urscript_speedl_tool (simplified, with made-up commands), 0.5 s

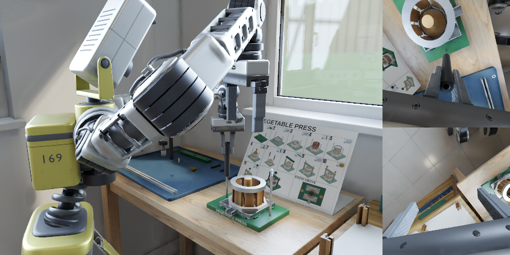R 106 131 639, 0 100 0, -29 0 96, 110. L 123 332 1083, 0 100 0, -100 0 -7, 19. Base. Camera 535, 0 22 98, 100 2 0

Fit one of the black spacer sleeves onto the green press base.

right: speedl(in_tool([0.000, 0.000, 0.000, 0.00, 0.00, 0.00]), a=5)
right: rq_move(0)
left: speedl(in_tool([-0.001, 0.000, 0.136, 0.00, 0.00, 0.00]), a=5)
left: rq_move(255)
set_base([0.000, 0.000, 0.000])
